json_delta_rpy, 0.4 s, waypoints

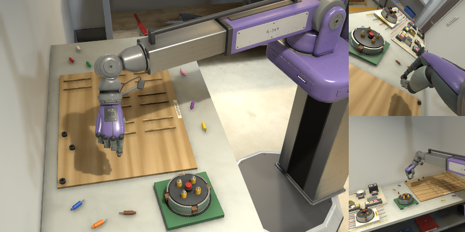R 780 113 991, 1 -1 -100, 35 94 0, 0, tips 15 35 122, 16 63 122, 7 32 70, -8 29 65, -17 31 56. Base. Camera 997 916 1847, -32 -67 -67, -90 43 0

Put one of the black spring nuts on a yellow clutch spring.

{"arm": {"position": {"x": -59.0, "y": 61.8, "z": 0.0}, "rotation": {"roll": 0.3, "pitch": 0.4, "yaw": 40.5}, "thumb": {"thumb_x": 0.6, "thumb_y": 8.5, "thumb_z": -2.7}, "index": {"index_x": 1.0, "index_y": -9.0, "index_z": -2.0}, "middle": {"middle_x": 0.0, "middle_y": -0.1, "middle_z": -0.3}, "ring": {"ring_x": -0.2, "ring_y": -0.6, "ring_z": -0.1}, "little": {"little_x": 0.4, "little_y": 0.0, "little_z": 0.4}}, "base": {"forward": 0.0, "left": -0.1, "turn_left": 0.0}}
